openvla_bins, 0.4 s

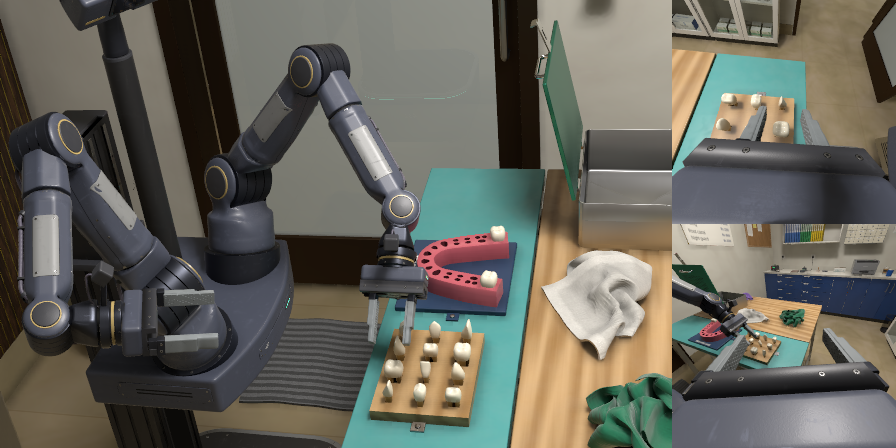R -186 137 1475, 99 -4 15, 15 44 -88, 110. L 91 193 1734, -10 95 -28, -96 -3 27, 49. Base. Camera 1195, -12 -84 -52

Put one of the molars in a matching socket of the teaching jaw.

128 128 128 128 128 128 255 132 156 146 128 128 128 113 128 128 128
